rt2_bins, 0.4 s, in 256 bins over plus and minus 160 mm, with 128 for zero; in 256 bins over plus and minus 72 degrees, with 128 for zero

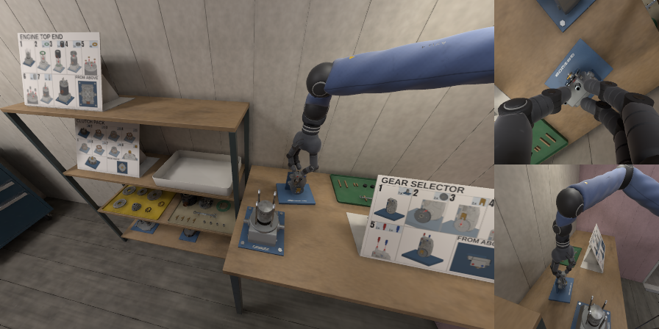R 727 -52 999, 0 1 -100, 64 77 0, 15, tips 0 -19 176, 15 19 178, -15 17 177. Base. Camera 140 19 1452, 76 21 -62, 27 -96 0

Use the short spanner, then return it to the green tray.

0 128 129 142 128 128 128 230 128 128 128 128 128 128 128 129 128 128 128 128
